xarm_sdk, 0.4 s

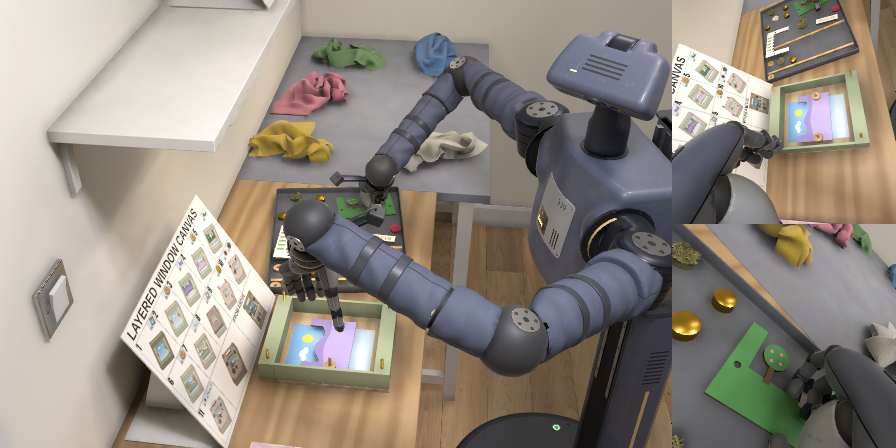R 387 -496 0, 0 -1 -100, -1 -100 1, 21, tips 17 21 106, 17 72 107, 6 44 69, -10 41 61, -21 40 56. L 561 187 312, -17 20 -97, -19 95 23, 96, tips 15 12 123, 21 -106 124, 4 -106 125, -13 -107 122, -28 -104 102. Base. Camera 653 1139 1165, -9 -81 -59, -99 13 -2
right.set_servo_cartesian([386.5, -496.2, -0.3, 179.6, -0.2, -0.7])
right.set_gripper_position(190)
right.move_thumb(16.6, 21.1, 106.4)
right.move_index(16.7, 71.6, 107.2)
right.move_middle(6.5, 43.6, 68.6)
right.move_ring(-9.9, 40.9, 61.3)
right.move_little(-21.3, 39.7, 55.5)
left.set_servo_cartesian([561.1, 187.2, 311.5, 166.6, -7.0, -167.1])
left.set_gripper_position(850)
left.move_thumb(15.0, 12.0, 123.1)
left.move_index(21.1, -105.6, 124.2)
left.move_middle(4.0, -106.2, 125.3)
left.move_ring(-12.6, -106.9, 121.5)
left.move_little(-28.2, -104.4, 102.2)
base.move(0.0, 0.0, 0.0)

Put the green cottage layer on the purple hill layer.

right.set_servo_cartesian([385.9, -496.2, 15.9, 179.7, 0.0, -0.7])
right.set_gripper_position(57)
right.move_thumb(16.7, 24.5, 105.5)
right.move_index(16.8, 67.4, 106.3)
right.move_middle(6.5, 43.5, 68.7)
right.move_ring(-10.0, 40.6, 61.7)
right.move_little(-20.8, 39.3, 55.7)
left.set_servo_cartesian([561.3, 186.9, 311.4, 166.5, -7.0, -167.0])
